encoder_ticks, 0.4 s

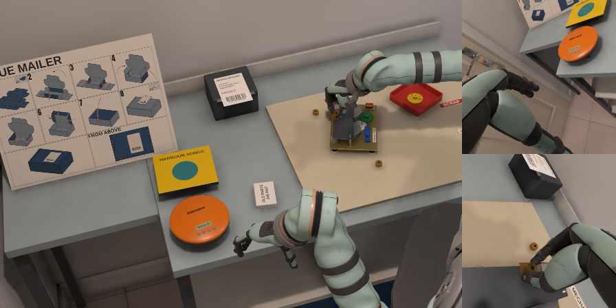R joints 3 59 -13 108 49 -77 77, 425 -440 69, 0 0 -100, 90 -44 0, 4, tips 13 28 104, 14 51 105, 5 38 54. L joints 19 -6 -19 131 43 -146 73, 392 103 194, 0 0 -100, -100 0 0, 81, tips 13 10 103, 18 -89 104, 3 -89 105. Torso joints 329. Base. Camera 83 775 1222, 33 -62 -71, -92 -40 -8
2080,2722,1905,3275,2603,1173,2927,4,13,28,104,14,51,105,5,38,54,2259,1980,1833,3540,2534,383,2881,81,13,10,103,18,-89,104,3,-89,105,329,0,0,2048

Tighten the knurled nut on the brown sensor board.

2070,2754,1900,3265,2632,1261,2819,3,13,27,104,14,51,105,5,38,54,2259,1980,1833,3540,2533,383,2881,81,13,10,103,18,-89,104,3,-89,105,329,0,0,2048
